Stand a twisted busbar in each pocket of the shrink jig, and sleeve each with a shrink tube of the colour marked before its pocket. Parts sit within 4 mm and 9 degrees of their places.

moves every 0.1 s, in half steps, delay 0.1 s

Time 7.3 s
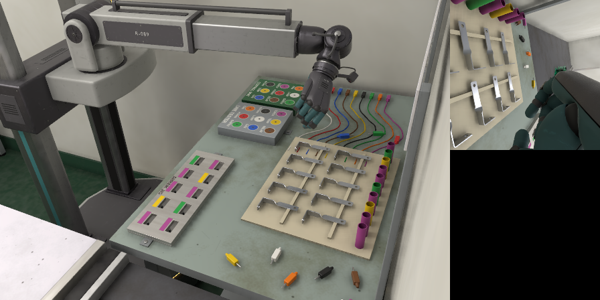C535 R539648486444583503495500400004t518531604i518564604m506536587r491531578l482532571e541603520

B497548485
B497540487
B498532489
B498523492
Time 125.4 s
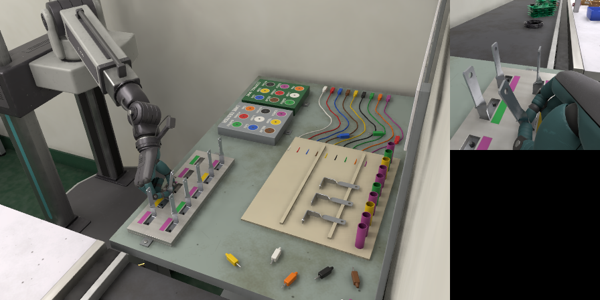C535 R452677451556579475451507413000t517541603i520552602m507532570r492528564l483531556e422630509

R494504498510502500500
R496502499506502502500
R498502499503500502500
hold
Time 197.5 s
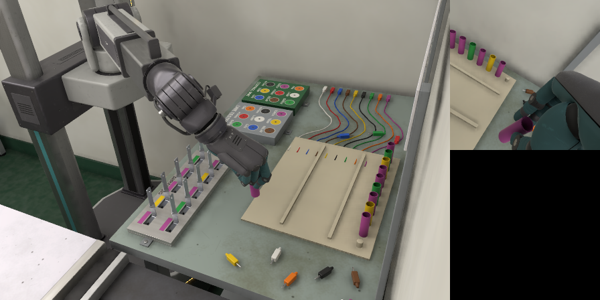C535 R495636418511597521589500455011t515534622i523561623m506559623r492528565l483531557e454590440

R392500511512498497500
R392502511512500497500
R394502510514500495500
R397506510511498496500
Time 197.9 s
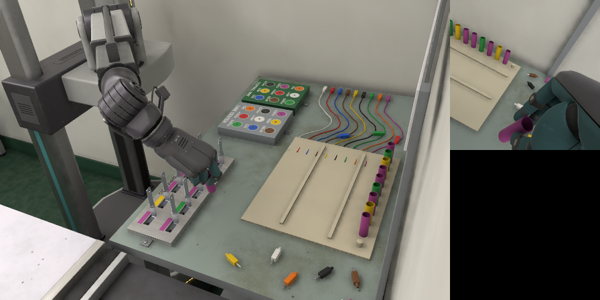C535 R472636421515595529589500455011t515534622i523561623m506559623r492528565l483531557e432591440

R406510509510498497500
R427514507510500497500
R449518504508500499500
R474520501t500508497i500496499m500495497r500501498
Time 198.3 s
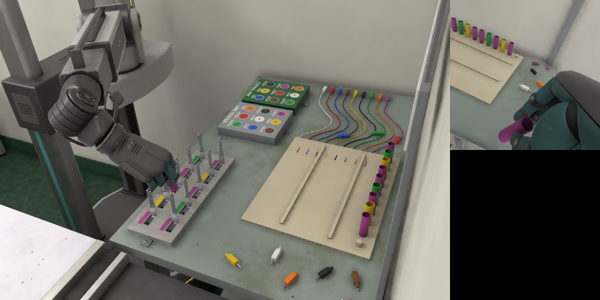C535 R456638423517592534589500455011t515534622i523561623m506559623r492528565l483531557e417595440

R493518500t499506498i500497499m500495498
R503512500m500496498
hold
R503502500t500507498i499498500r499500499
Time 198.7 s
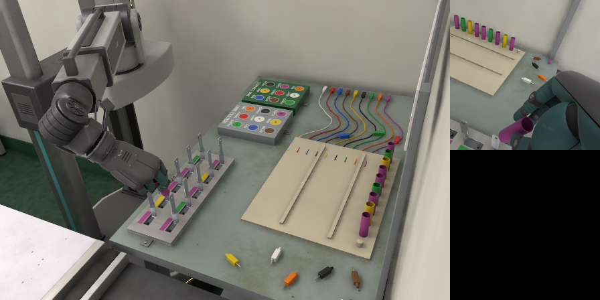C535 R454641423517592536590501456012t514534622i524561622m506560622r492529564l483531557e416597439

hold
hold
hold
hold
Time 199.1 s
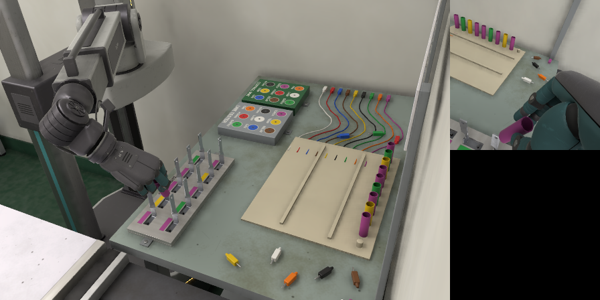C535 R454641423517592535590501456012t514534622i524561623m506560622r492529564l483531557e416597439

hold
hold
R504500501
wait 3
R504508501501500498500
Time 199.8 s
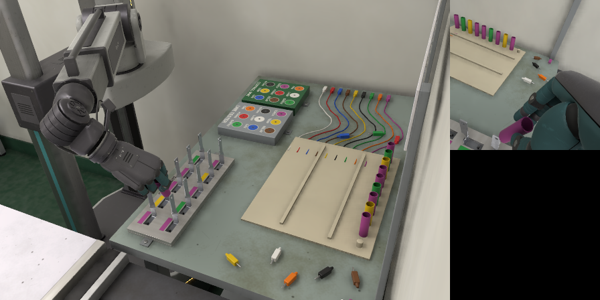C535 R454641423517592535590501456012t514533622i524561623m506560622r492529564l483531557e416597439

R506516505504500498500
R506516505
R505514504
R505508506
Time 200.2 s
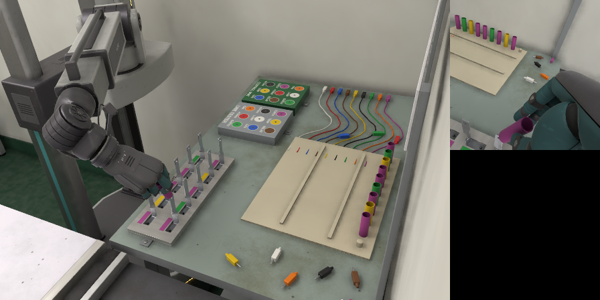C535 R455645424518591537590501456012t514533622i524561623m506560622r492529564l483531557e417600440

R507502508
R507500510
R509500512496500502500
R509498514482500507500
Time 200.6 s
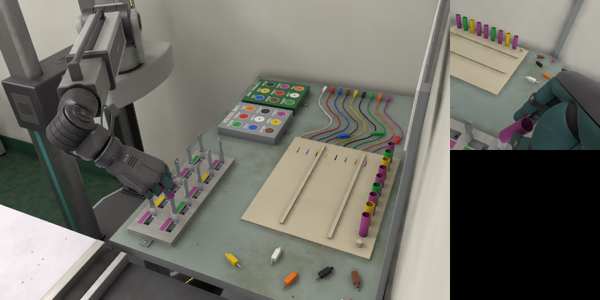C535 R456645426517591537590501456012t514533622i524561623m506560622r492529564l483531557e418600442

R510498517472500514500
R511500518468500516500
R509504514472500514500
R507504508484500508500
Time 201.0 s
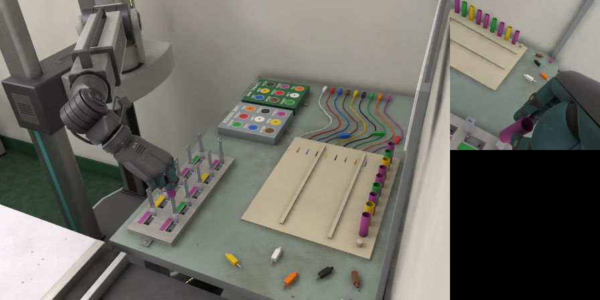C535 R457645429509598518590500455012t514533622i524561623m506560622r492529564l483531557e422597455

hold
hold
R503508502492500504500
R504520505487500508500
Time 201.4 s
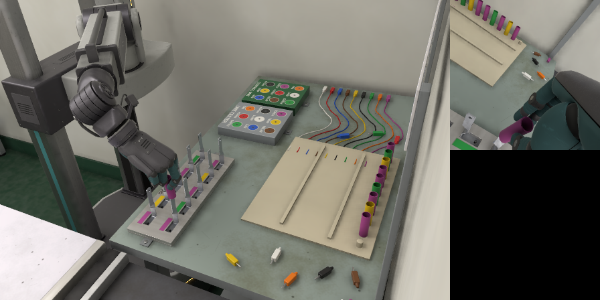C535 R457646429506599512590500455012t514533622i524561623m506560622r492529564l483531557e423597457

R505530506487500508500
R505538504488500506500
R503546502
R502550501497500500500
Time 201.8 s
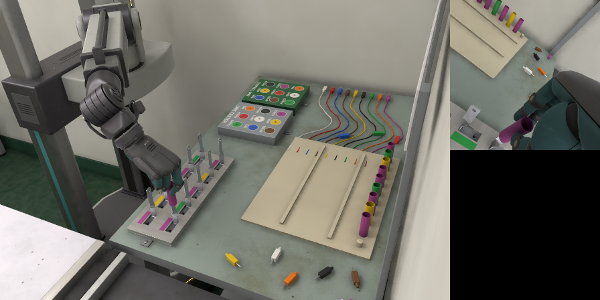C535 R458653430501600503589500455012t514533622i524561623m506560622r492529564l483531557e425603462

R501546498
R501540498
R503532500
R503520500
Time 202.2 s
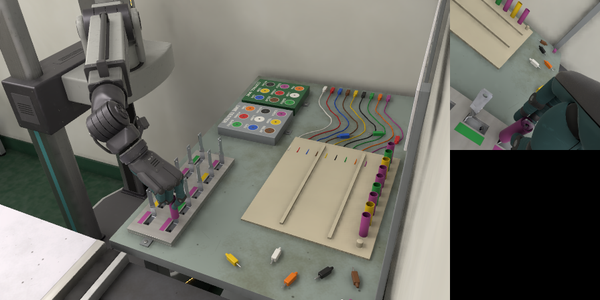C535 R458663430502600502589500455012t514533622i524561623m506560622r492529564l483531557e425611462

hold
R501502498
hold
hold
